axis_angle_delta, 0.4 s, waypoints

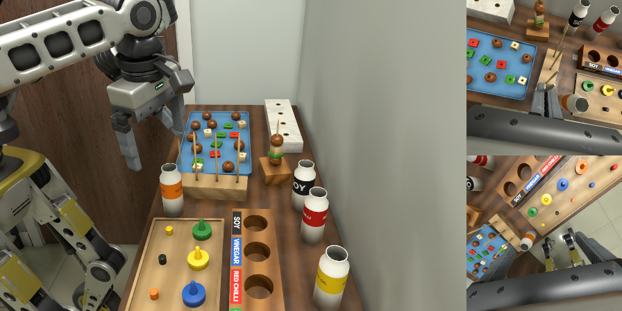R 497 -100 261, 1 9 -100, -24 -97 -9, 110. L 438 111 168, 56 14 -82, 25 -97 0, 3. Base. Camera 743 -558 551, -21 82 -53, 97 25 0

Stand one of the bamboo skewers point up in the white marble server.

right position: 0.0 0.0 0.0
left position: 4.7 13.7 0.8; rotation: 0.36 0.51 0.78 0.2; gripper: 0.0
